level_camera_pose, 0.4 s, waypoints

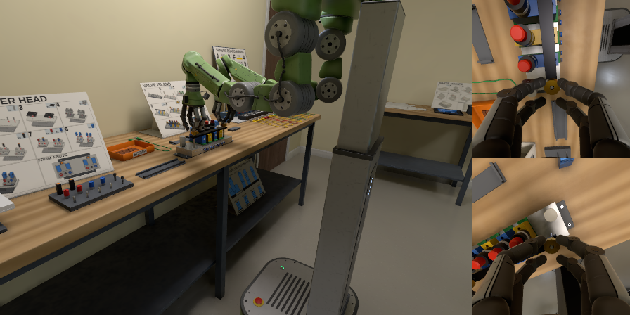R -49 278 1307, 0 100 0, 85 0 52, 15, tips 18 -16 147, 18 16 147, -18 16 146, -18 -16 147. L -169 275 1125, 0 100 0, 77 0 -63, 17, tips 18 17 147, 18 -16 147, -18 -16 147, -18 16 147. Base. Camera 397, 1 34 94, 100 -4 0
R488570577500600500585500552015t500500500i500500500m500500500r500500500 L458569531500600500577500437017t500500500i500500500m500500500r500500500 B500500500

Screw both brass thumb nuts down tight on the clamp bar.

R488574576500600500568501573000t500509500i500492500m500493500r500508500 L458572531500600500600500501006t500495500i500505500m500505500r500495500
